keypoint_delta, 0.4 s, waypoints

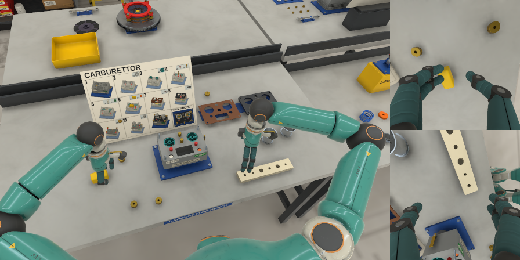R 231 820 521, 0 100 -1, -4 -1 -100, 126, tips 0 -72 145, 12 71 146, -12 71 147. L -261 852 434, -1 100 -1, 4 -1 -100, 41, tips 0 30 146, 12 -29 147, -12 -29 147. Base. Camera 932, 5 80 60, 100 -6 0

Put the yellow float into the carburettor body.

R499500500499500496504500505t500500501i500500500m500500500 L500500501502499494501500503t500500500i500500500m500500500 B529470542
